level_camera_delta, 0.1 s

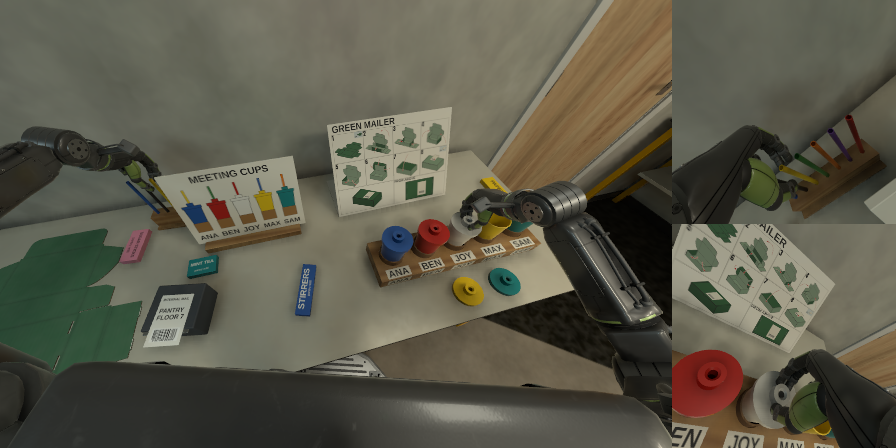R 363 486 365, 1 100 2, 2 -2 100, 23, tips 15 28 124, 24 66 125, 6 65 125, -10 43 56, -22 42 51. L -529 453 476, 0 100 1, 15 1 -99, 24, tips 15 -27 124, 24 -66 125, 6 -66 125, -10 -40 66, -22 -39 60. Base. Head 3 54. Camera 631, 0 81 59, 100 0 0

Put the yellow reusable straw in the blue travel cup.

R500501500500500500485t500505499i499497500m500497499r500500501l500499500 L500500500500500500498t500498500i500502500m500502500r500500500l500500499 B500500500
